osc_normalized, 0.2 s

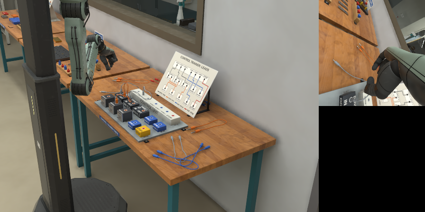R 393 300 192, 28 -20 -94, 64 77 3, 13, tips 22 34 129, 23 79 131, 8 52 89, -13 49 80. Base. Camera -572 -1848 1078, 47 76 -44, 85 -52 1

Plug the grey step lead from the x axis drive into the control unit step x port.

[-0.001, 0.057, -0.065, 0.144, 0.156, 0.012, 0.78, 0.000, 0.000, 0.000, 0.000, 0.000, 0.000, 0.000, 0.000, 0.000, 0.000, 0.000, 0.000, 0.000, 0.000, 0.000]
